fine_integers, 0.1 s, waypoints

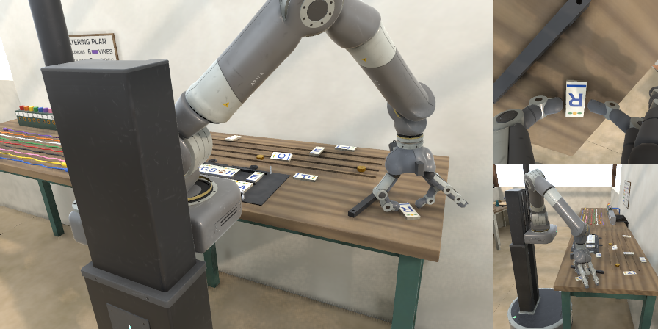R 413 -439 874, 3 -6 -100, 49 -87 7, 40, tips 0 -33 158, 30 125 157, 0 30 160, -30 125 157. Base. Camera -538 -505 1382, 80 46 -38, 47 -88 -6
41342,-43862,87435,29715,7830,278,4036,0,-3319,15756,3034,12461,15669,0,3046,15984,-3034,12451,15712,0,0,0

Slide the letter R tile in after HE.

41302,-43973,86548,29723,7715,281,4025,0,-3442,15760,3034,12466,15663,0,3013,16077,-3034,12401,15808,10,0,-1
